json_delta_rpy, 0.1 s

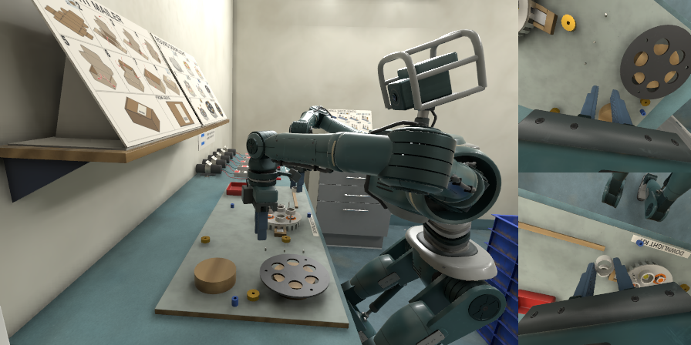R 368 -128 97, 0 -1 -100, -49 87 0, 32. L 478 241 95, 0 0 -100, -25 97 0, 23. Base. Camera 455 828 392, 5 -97 -25, -100 -6 3

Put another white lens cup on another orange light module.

{"right": {"position": {"x": 3.7, "y": 22.7, "z": 1.3}, "rotation": {"roll": 0.0, "pitch": -0.1, "yaw": 3.1}, "grip": 0.25}, "left": {"position": {"x": 6.1, "y": 22.5, "z": -2.6}, "rotation": {"roll": 0.0, "pitch": 0.0, "yaw": 0.4}}}
